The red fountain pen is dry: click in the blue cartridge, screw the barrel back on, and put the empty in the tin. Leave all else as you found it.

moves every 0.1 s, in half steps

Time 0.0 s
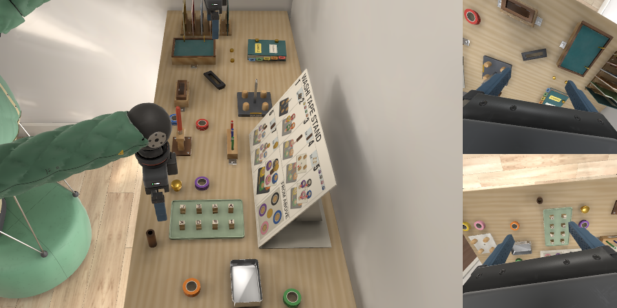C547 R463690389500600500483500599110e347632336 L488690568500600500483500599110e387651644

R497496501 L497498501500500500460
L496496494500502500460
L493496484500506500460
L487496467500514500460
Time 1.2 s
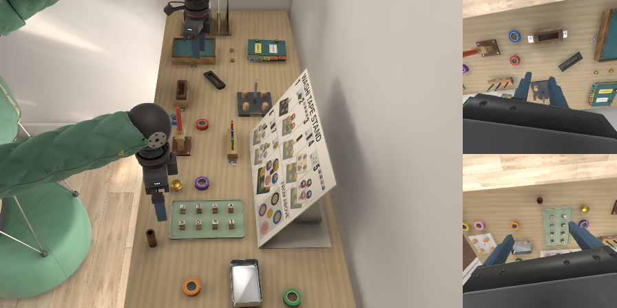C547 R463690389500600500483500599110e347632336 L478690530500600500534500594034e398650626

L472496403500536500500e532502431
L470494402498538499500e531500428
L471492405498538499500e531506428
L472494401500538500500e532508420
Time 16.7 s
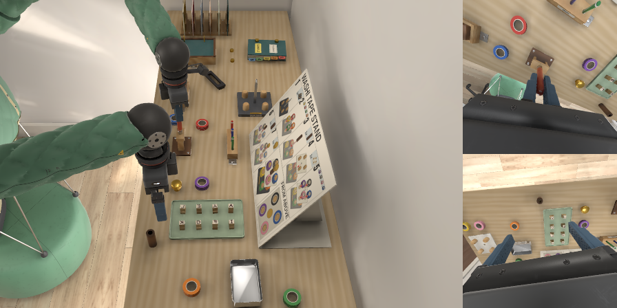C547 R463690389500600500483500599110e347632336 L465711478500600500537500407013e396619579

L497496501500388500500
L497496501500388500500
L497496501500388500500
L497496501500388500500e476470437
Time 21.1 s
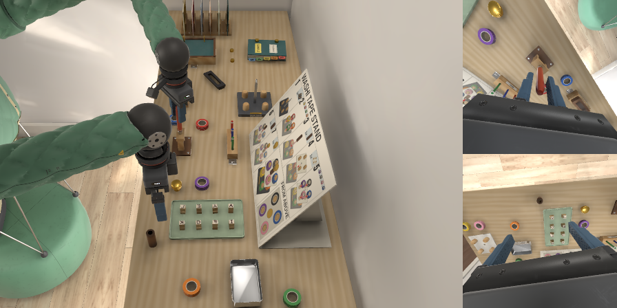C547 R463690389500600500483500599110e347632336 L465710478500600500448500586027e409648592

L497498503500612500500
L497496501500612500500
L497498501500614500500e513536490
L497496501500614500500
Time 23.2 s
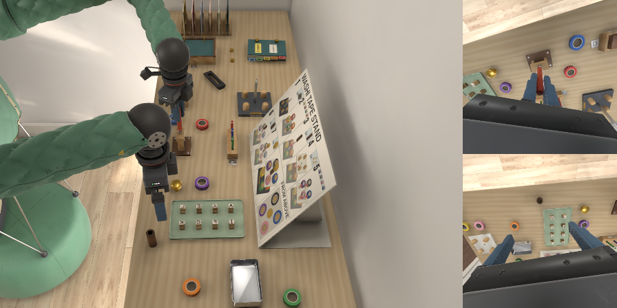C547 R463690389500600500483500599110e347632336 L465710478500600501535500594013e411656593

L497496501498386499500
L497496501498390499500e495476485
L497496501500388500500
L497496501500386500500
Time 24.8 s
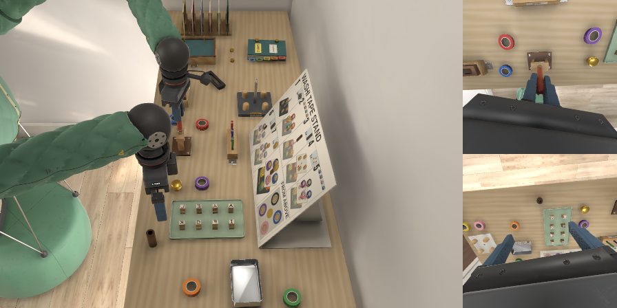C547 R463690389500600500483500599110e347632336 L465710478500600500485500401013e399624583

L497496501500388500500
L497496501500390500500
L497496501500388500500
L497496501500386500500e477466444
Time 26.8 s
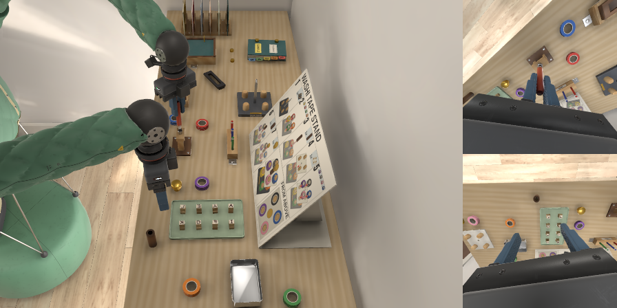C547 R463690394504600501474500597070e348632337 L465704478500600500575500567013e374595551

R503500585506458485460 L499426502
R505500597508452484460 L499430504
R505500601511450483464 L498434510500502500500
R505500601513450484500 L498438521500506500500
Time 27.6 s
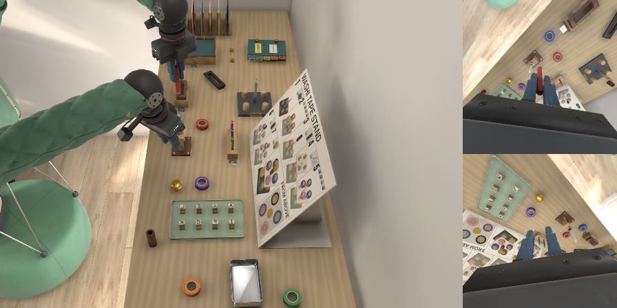C547 R465692436517595525417500556024e359633341 L465683491500600500582500558013e367587564

R500500603519450490500 L498500609500526500500
R497500604520448493500 L499500611500528500500
R495498605521448495500 L499500607502528501500
R496498602521450495500 L497500595502524501500e513522581
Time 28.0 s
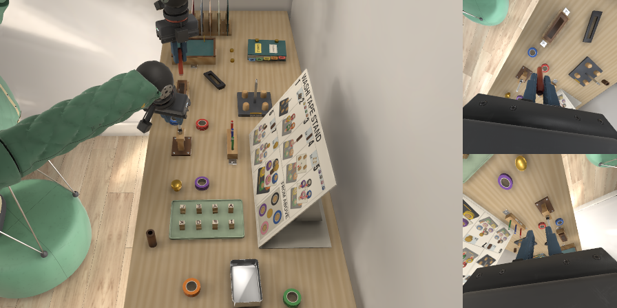C547 R465692455511591540403500526024e370635346 L465684511500600499591500542013e366587584

R497504595520452497500 L497498578500518500500e519532583
R495512584517458500500 L499498556500512500500e520530559
R496526565514468501500 L498498533500508500500
R495540545513476501500 L495496517500506500500
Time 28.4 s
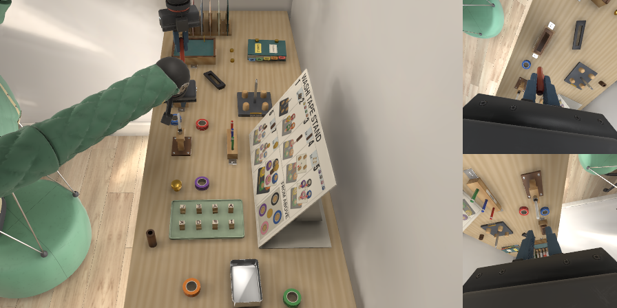C547 R465695475496585553400500492024e382638353 L465684526500600500595500530013e366591598

R494552526508486501500 L495496507
R496556511503494499500
R496550505
R497540503500500500500
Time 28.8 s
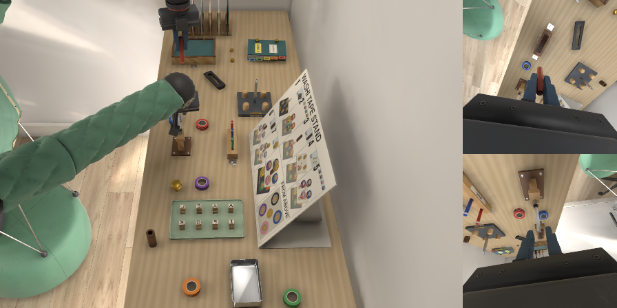C547 R465706479490582556401500483024e387643354 L465684528500600500596500529013e366591599

R497526503
R499510502
R497502501
R497500501
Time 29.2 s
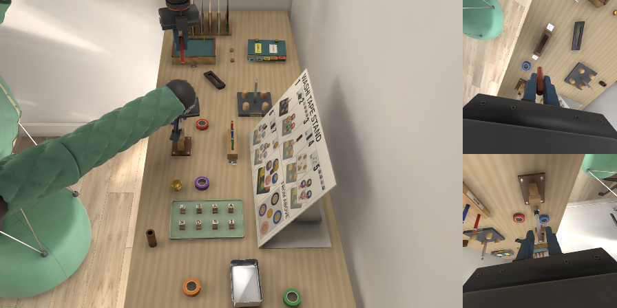C547 R465712480490582557401500483024e388645354 L465684528500600500596500529013e366591599

hold
hold
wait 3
R495494502
hold
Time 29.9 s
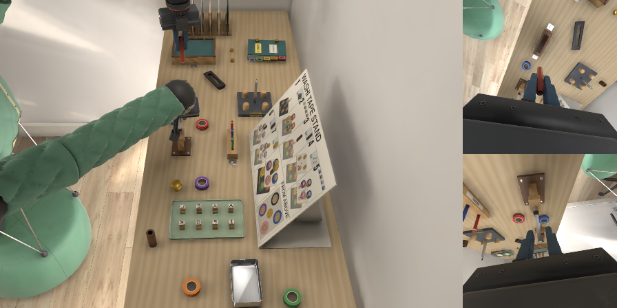C547 R464712480490582557401500483024e388645354 L465684528500600500596500529013e366591599

hold
hold
R497496501500500500476
R498498499
hold
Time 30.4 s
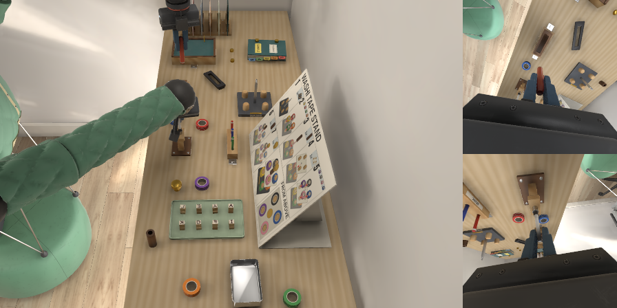C547 R464712480490582557401500483006e388645354 L465684528500600500596500529013e366591599

hold
hold
R497498501500504500500
R497496501500520500500
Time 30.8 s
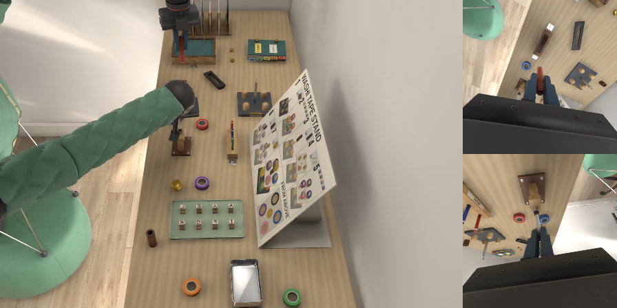C547 R465712480492582557401500486005e387645354 L465684528500600500596500529013e366591599

R497494501499540502500
R500494500497558501500
R500494500497572501500
R500492500500568500500
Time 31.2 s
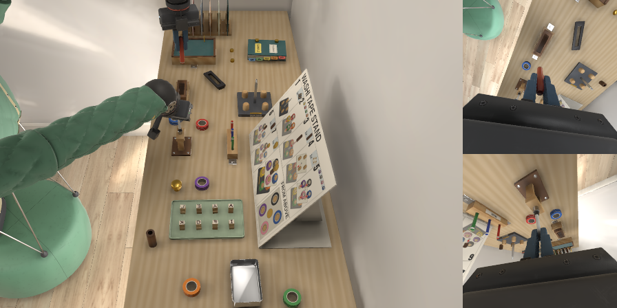C547 R465712479517582555404500530005e381636353 L465684528500600500596500529013e366591599

R498492499500552500500
R496492500499514502500
R495492502499474502500
R493490502501444503500
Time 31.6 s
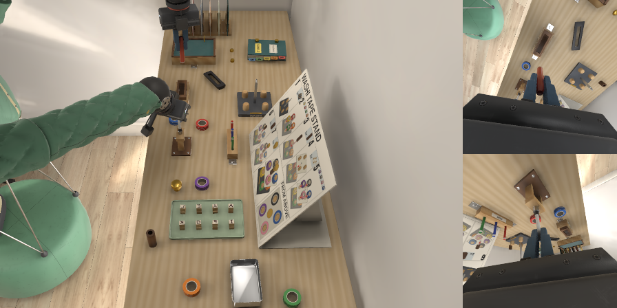C547 R465711480518582554405500530006e378630355 L465684528500600500596500529013e366591599

R491490501502428501500
R491490501502430501500
R493490502500446500500
R495490502498482499500
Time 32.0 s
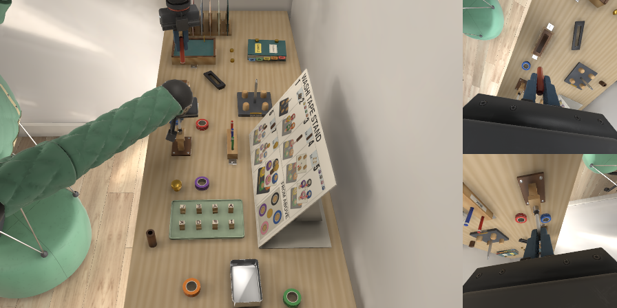C547 R465711479493582557401500488006e386645353 L465684528500600500596500529013e366591599

R497490501500522500500
R498488499500552500500
R500488500500572500500
R500488500500570500500
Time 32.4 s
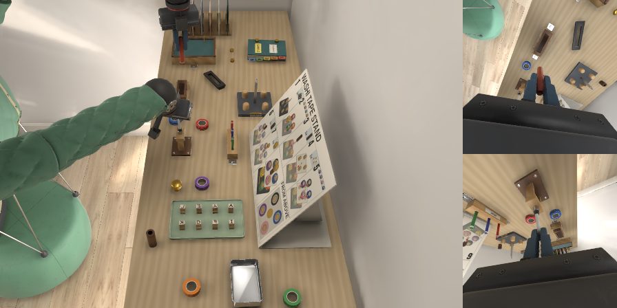C547 R465711479516582555404501527006e381637353 L465684528500600500596500529013e366590599

R498488499500556500500
R497488501501522503500
R495488502501482503500
R493488502502450501500
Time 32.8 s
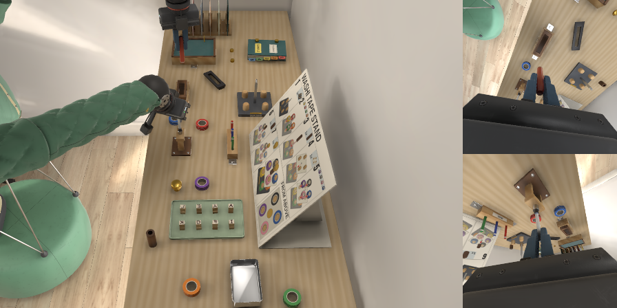C547 R465710480519582553405501532006e378630355 L465684528500600500596500529013e366591599

R491490501502430501500
R491494501502430501500
R493494502501442503500
R493494502499462502500
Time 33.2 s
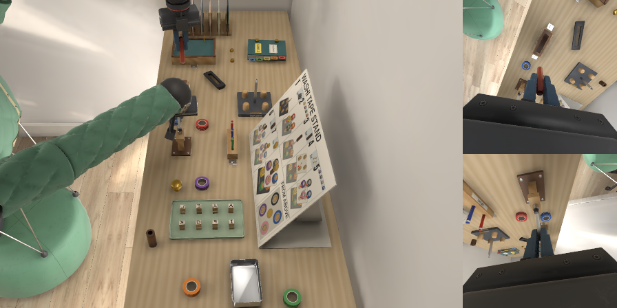C547 R465710479493582557401500487006e386645353 L465684528500600500596500529013e366591599

R495494502499484502500
hold
hold
R496494500
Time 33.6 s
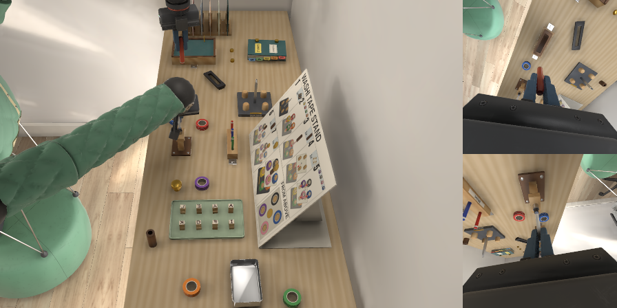C547 R464710479491582557401501483006e387646353 L465684528500600500596500529013e366591599

R496484500
R496472500
R500460496497500501500
R505454487494500498500
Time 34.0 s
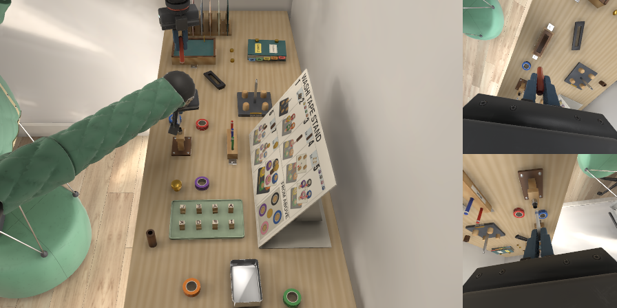C547 R465703478490582556402500483006e387644354 L465684528500600500596500529013e366591599

R512462470490500498500
R517478451484498498500
R528494429478498496500
R533504412472498495500
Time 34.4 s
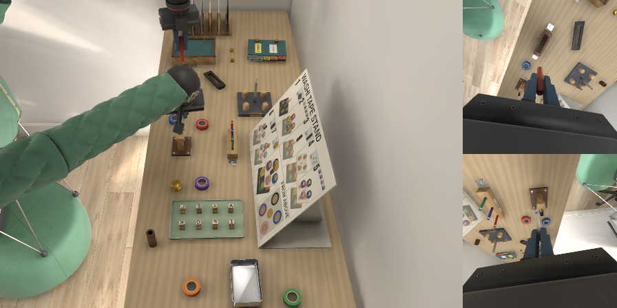C547 R469700469491588547402500482006e384641353 L465684528500600500596500529013e366591599

R539508397468498494500
R540508398466496493500
R541508396466496493500
R541508396466496493500
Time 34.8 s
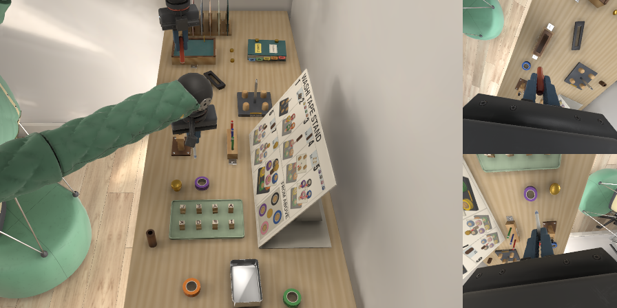C547 R479703443495597523402500479006e382637353 L465684528500600500596500529013e366591599

R541508396467496491500
R542506394465496490500
R541504396465496490500
R543504392465496490500
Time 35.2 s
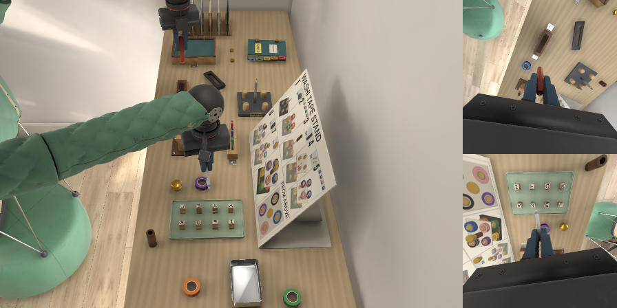C547 R488705420500600499403500476006e381635354 L465684528500600500596500529013e366591599

R541504396467498491500
R541504396467498491500
R541504396467496491500
R543502392465496490500
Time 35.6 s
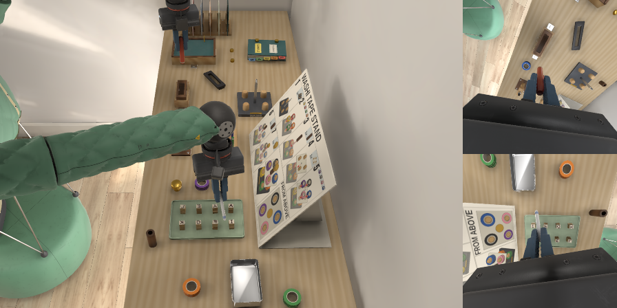C547 R498707397506597475403499474006e381633355 L465684528500600500596500529013e366591599

R541502396466496489500
R540502398468496489500
R542506400470496490500e525512514
R538512410471496491500e527516513
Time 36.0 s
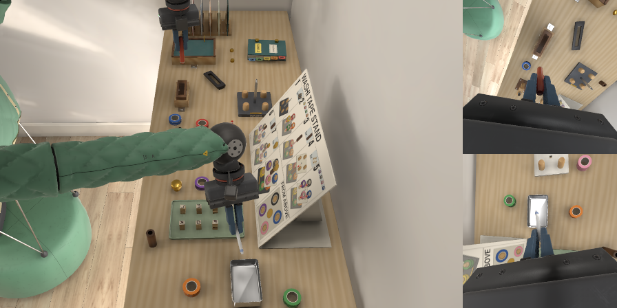C547 R506708378512589457404500472006e382632357 L465684528500600500596500529013e366591599

R528526429477496493500
R520538450481498493500
R511544472489498496500
R505540487494498498500
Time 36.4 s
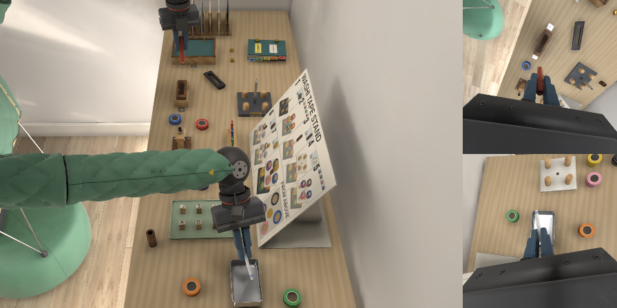C547 R511716366517582446404500470006e385635357 L465684528500600500596500529013e366591599

R500524496
R498514499
R497504501
hold
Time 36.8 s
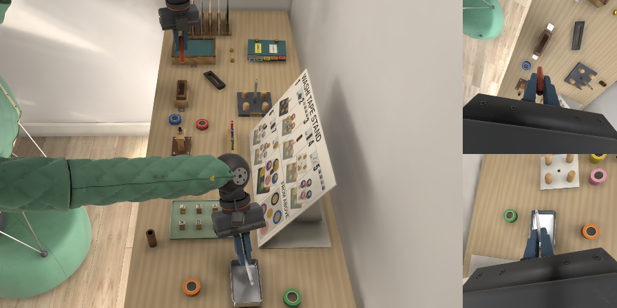C547 R511721365517582445405500470006e386637357 L465684528500600500596500529013e366591599

hold
hold
R495506502
R495520502
R494540500500502500500
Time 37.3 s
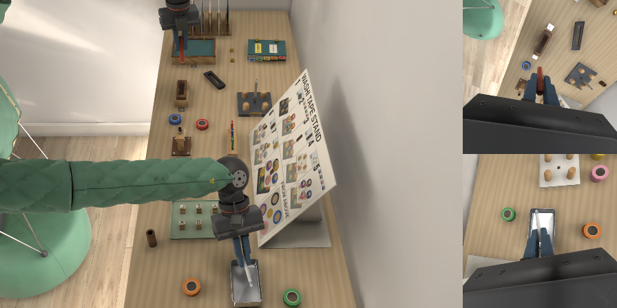C547 R511723365517582445405500470006e386637357 L465684528500600500596500529013e366591599

R496552500
R496552500
R497542503
R497528503
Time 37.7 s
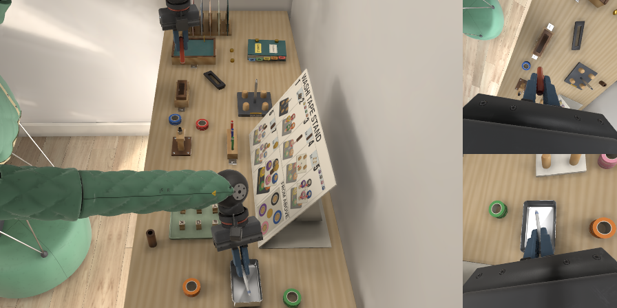C547 R511735365516582445404500471006e389641357 L465684528500600500596500529013e366591599

R497514503
R497502501
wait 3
R497496501500500500515
hold
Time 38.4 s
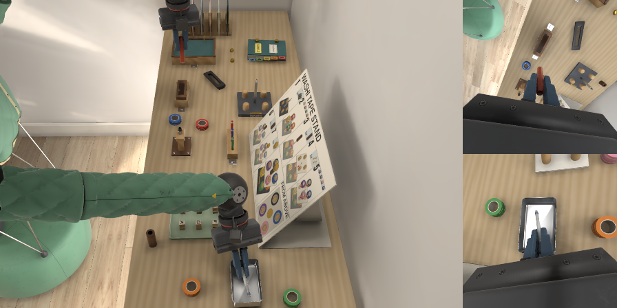C547 R511737365517582445404500471006e390642358 L465684528500600500596500529013e366591599

hold
hold
hold
hold
hold
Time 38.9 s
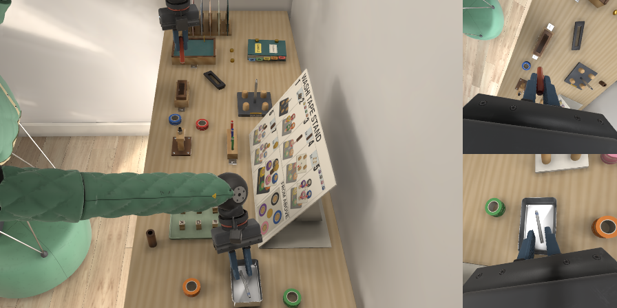C547 R511737365517582445404500471021e390642357 L465684528500600500596500529013e366591599

hold
hold
hold
R497482501
R497468501
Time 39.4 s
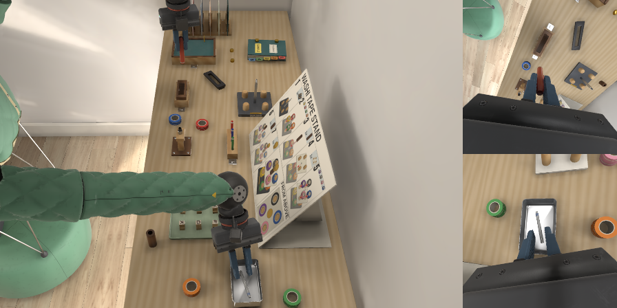C547 R511735365517582445404500471021e389642357 L465684528500600500596500529013e366591599

R497446503
R496430509500498500500
R497420523502494501500
R497422540506490502500
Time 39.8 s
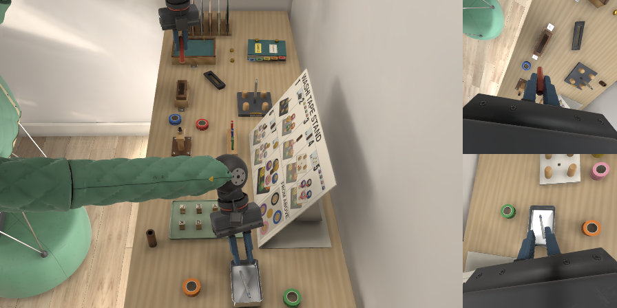C547 R510723367518583446405500469021e386637357 L465684528500600500596500529013e366591600

R497438563509484504500
R496458582511478504500e510496513
R496472602513474505500e518500516
R495486610514472508500e524502520
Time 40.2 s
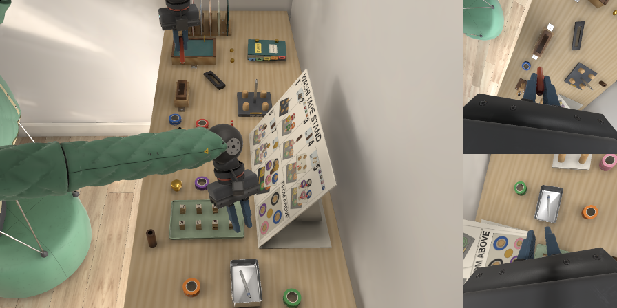C547 R510713387523588458412500453021e385633358 L465684528500600500596500529013e366591599

R496492614516470508500
R493492620515468510500
R493492616515470510500
R492492617515470512500
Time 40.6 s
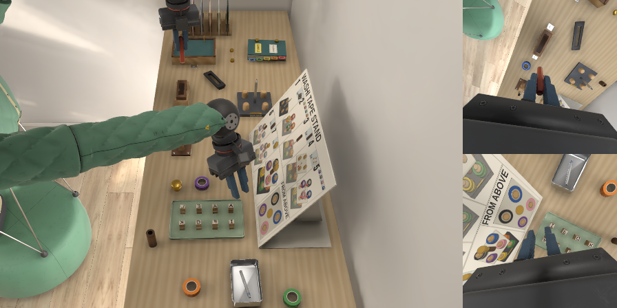C547 R509712412524593473425500434021e388632363 L465684528500600500596500529013e366591599

R491494615513470511500
R492492619512470513500
R491494615512470513500
R490492619512468513500
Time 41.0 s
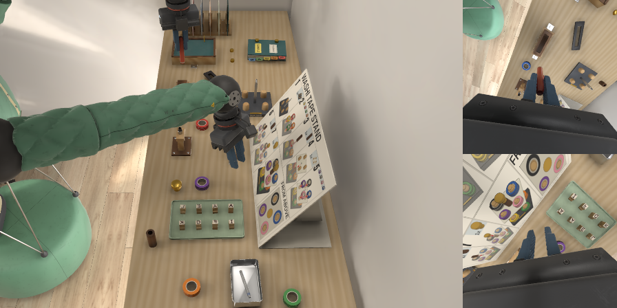C547 R508712437519597486442500418021e395631371 L465684528500600500596500529013e366591599

R489492614511470515500e552518553
R491490615510470517500
R490492612509470516500
R488492611507470516500
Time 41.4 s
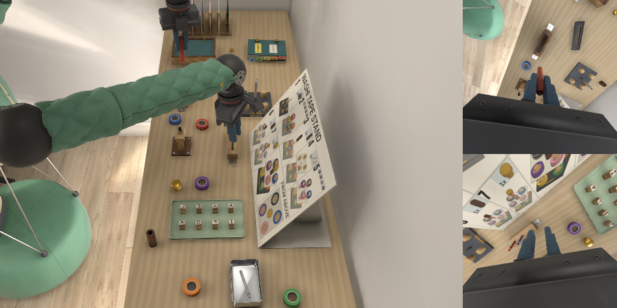C547 R506711458510599495460499409021e404632382 L465684528500600500596500529013e366591599

R490498601506474513500
R491508582505478510500
R493524562505484510500
R495540539503490508500
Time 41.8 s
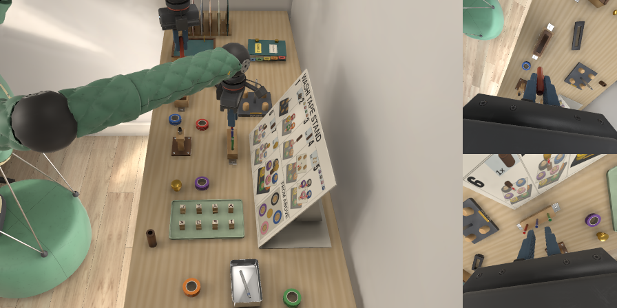C547 R505715477500600500476500403021e412634392 L465684528500600500596500529013e366591599

R497550518501494503500
R497550507
R497544503
R497540501
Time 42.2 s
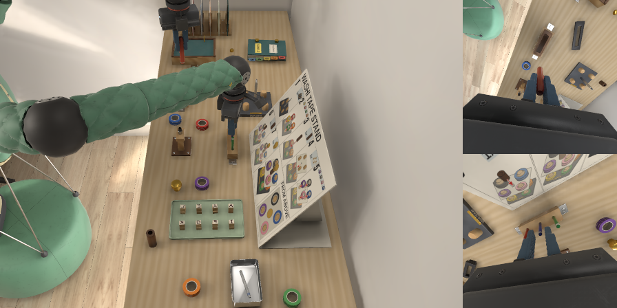C547 R505726479500600500478500402021e415639394 L465684528500600500596500529013e366591599

R497526501
R497512501
R497504501
hold
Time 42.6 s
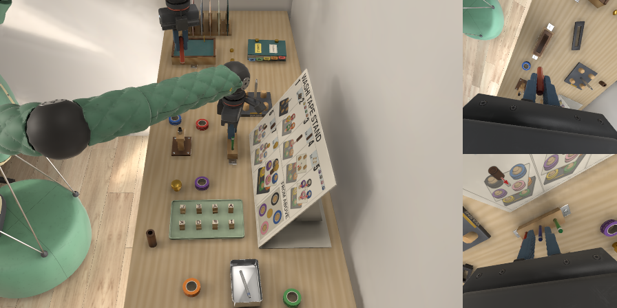C547 R505729479500600500478500402021e416640394 L465684528500600500596500529013e366591599

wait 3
R497496501500500500479
R496496499
hold
hold
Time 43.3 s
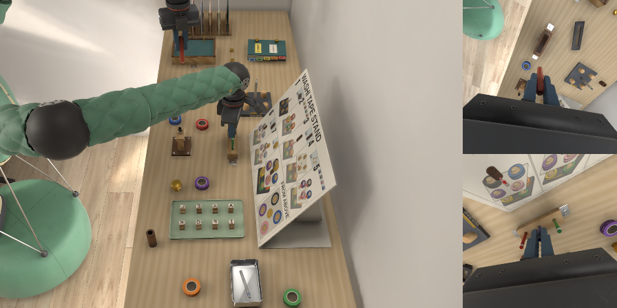C547 R505729478500600500478500402006e415640394 L465684528500600500596500529013e366591599

hold
hold
R497486501
R497472501
R497458501
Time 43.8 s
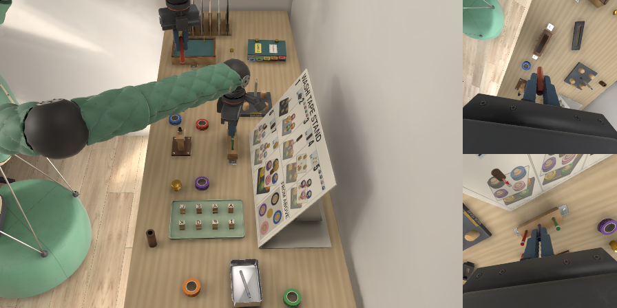C547 R505726478500600500478500402006e415640394 L465684528500600500596500529013e366591599

R497448501
R497440503
R493434502
R478432500
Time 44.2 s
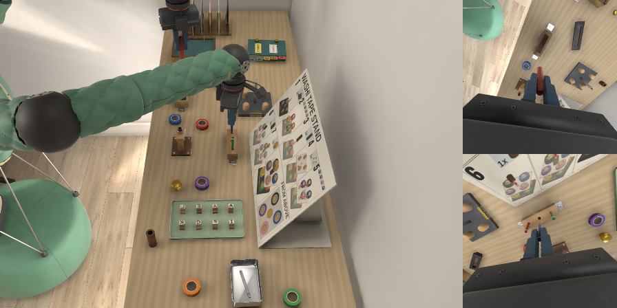C547 R504714478500600500478500402006e413635393 L465684528500600500596500529013e366591599

R463426501
R440438500
R422456501
R405476501
